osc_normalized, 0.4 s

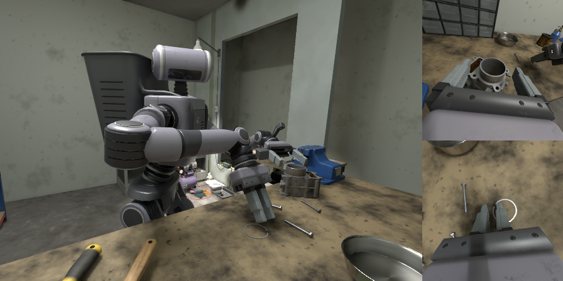R 414 -417 33, 40 -43 -81, -73 -69 0, 19. L 523 -140 106, 44 -86 -26, -89 -46 0, 94. Camera 361 -907 297, -17 97 -17, 98 18 3

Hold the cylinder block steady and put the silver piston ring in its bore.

[0.015, -0.009, -0.096, 0.000, 0.003, -0.013, 0.59, 0.051, -0.120, -0.071, 0.001, 0.001, 0.011, -0.15]
